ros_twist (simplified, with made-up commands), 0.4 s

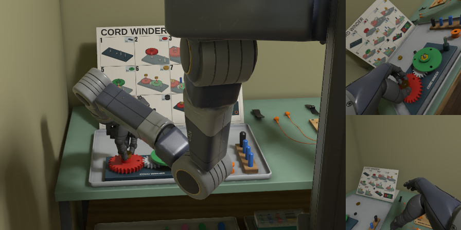R 567 -12 1089, 16 68 -72, 92 15 35, 96, tips 15 -12 123, 21 106 124, 4 106 125, -13 107 122, -28 104 102. L 442 459 856, 0 0 -100, -98 18 0, 17, tips 21 -32 123, 25 -65 125, 4 -63 124, -10 -41 58, -21 -41 52. Base. Camera -781 150 1499, 91 14 -40, 15 -99 -1

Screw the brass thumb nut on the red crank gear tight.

right_twist: {linear: {x: 0.000, y: 0.000, z: 0.000}, angular: {x: 0.00, y: 0.00, z: 0.00}}
right_gripper: {position: 0.096}
right_thumb: {thumb_x: 0.000, thumb_y: 0.000, thumb_z: 0.000}
right_index: {index_x: 0.000, index_y: 0.000, index_z: 0.000}
right_middle: {middle_x: 0.000, middle_y: 0.000, middle_z: 0.000}
right_ring: {ring_x: 0.000, ring_y: 0.000, ring_z: 0.000}
right_little: {little_x: 0.000, little_y: 0.000, little_z: 0.000}
left_twist: {linear: {x: 0.000, y: 0.003, z: -0.001}, angular: {x: 0.00, y: 0.00, z: -0.47}}
left_gripper: {position: 0.002}
left_thumb: {thumb_x: -0.006, thumb_y: 0.000, thumb_z: 0.001}
left_index: {index_x: 0.000, index_y: 0.000, index_z: 0.000}
left_middle: {middle_x: 0.000, middle_y: 0.000, middle_z: 0.000}
left_ring: {ring_x: -0.002, ring_y: -0.003, ring_z: -0.004}
left_little: {little_x: -0.001, little_y: -0.002, little_z: -0.003}
cmd_vel: {linear: {x: 0.000, y: 0.000}, angular: {z: 0.000}}
